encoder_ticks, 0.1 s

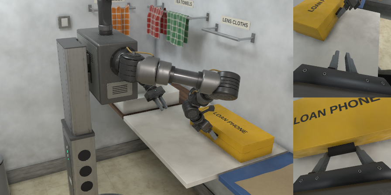R joints 83 36 -125 120 -42 -60 -23, 503 -236 839, 62 2 -79, 2 -100 -1, 80. L joints 68 41 -110 128 -14 -31 -120, 389 52 884, 25 -71 -66, -97 -21 -14, 20. Torso joints 770. Base. Camera -403 -1389 1648, 39 83 -39, 90 -43 1
2988,2460,630,3417,1572,1362,1786,80,2824,2517,795,3508,1892,1691,683,20,770,0,0,2048

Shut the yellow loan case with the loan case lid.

2984,2456,629,3407,1576,1373,1780,70,2825,2516,796,3506,1891,1694,685,20,770,0,0,2048
